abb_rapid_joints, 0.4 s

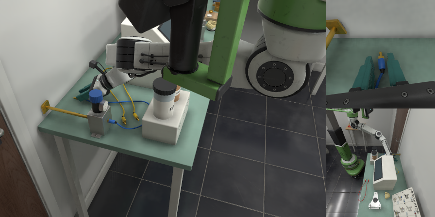R joints -7 75 121 50 -33 -62 68, 1026 -59 887, 71 43 -56, 52 -86 -1, 28. Torso joints 550. Base. Camera 267 530 1644, 39 -64 -67, -83 -56 4
MoveAbsJ [-7.0,75.2,120.7,50.2,-32.7,-61.8,68.0], vmax, fine, tool0;
g_MoveTo 28.2;
Set_torso [549.5];
Set_base [0.0,0.0,0.0];

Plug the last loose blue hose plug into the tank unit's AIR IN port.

MoveAbsJ [-6.5,74.0,120.6,47.9,-31.7,-60.1,68.1], vmax, fine, tool0;
g_MoveTo 0.2;
Set_base [0.0,-0.1,0.0];
